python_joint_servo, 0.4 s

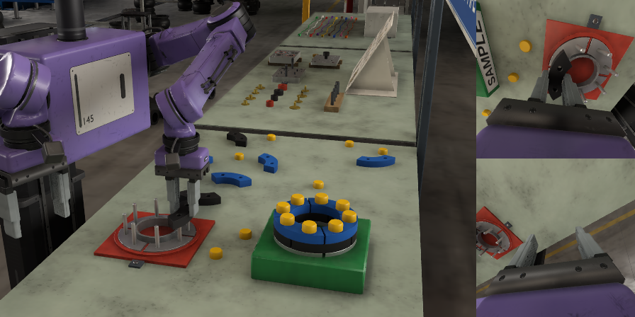R joints 118 99 83 125 44 140 -18, 349 -421 181, 0 0 -100, -16 -99 0, 76. L joints 112 -3 70 88 89 84 -18, 407 -110 79, 1 0 -100, -97 -22 -1, 29. Torso joints 722. Base. Camera 1011 -991 595, -45 82 -36, 88 48 0
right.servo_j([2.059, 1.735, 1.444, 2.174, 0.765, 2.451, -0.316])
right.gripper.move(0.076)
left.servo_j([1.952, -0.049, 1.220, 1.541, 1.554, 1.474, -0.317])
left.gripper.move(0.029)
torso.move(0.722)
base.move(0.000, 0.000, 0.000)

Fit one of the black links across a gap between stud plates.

left.servo_j([1.930, -0.054, 1.207, 1.539, 1.541, 1.454, -0.304])
left.gripper.move(0.020)
